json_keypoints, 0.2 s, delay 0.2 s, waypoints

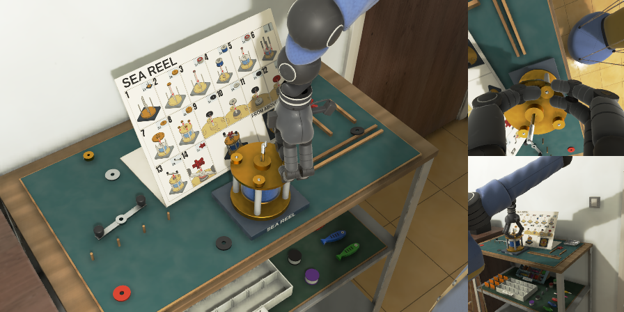R 578 -80 134, 0 0 -100, -86 51 0, 15, tips 0 -20 159, 15 17 160, -15 17 160. Base. Camera 54 594 1039, 49 -49 -72, -70 -72 1
{"arm": {"points": [578.3, -80.1, 254.5, 593.3, -88.7, 134.5, 563.5, -70.9, 134.5], "thumb": [0.0, -19.9, 158.6], "index": [15.2, 17.3, 160.2], "middle": [-15.2, 17.4, 159.7]}, "base": [0.0, 0.0, 0.000]}

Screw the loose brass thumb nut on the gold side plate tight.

{"arm": {"points": [577.5, -79.5, 253.6, 589.6, -86.7, 133.6, 565.6, -71.9, 133.6], "thumb": [0.0, -14.7, 155.5], "index": [15.2, 11.3, 157.4], "middle": [-15.2, 12.1, 158.0]}, "base": [0.0, -0.1, -0.001]}
